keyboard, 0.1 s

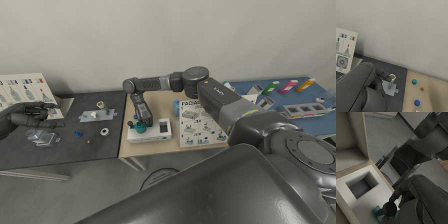R -108 563 336, 0 100 0, 47 0 -88, 17, tips 15 25 124, 15 69 126, 7 43 74, -10 40 66, -21 39 59. L -378 320 214, 57 70 43, 61 0 -79, 54, tips 16 0 125, 15 -93 126, 6 -44 74, -10 -40 66, -22 -39 59. Base. Head -23 54. Camera 689, 0 81 58, 100 0 0

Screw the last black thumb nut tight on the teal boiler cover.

R> w1 e2 x7
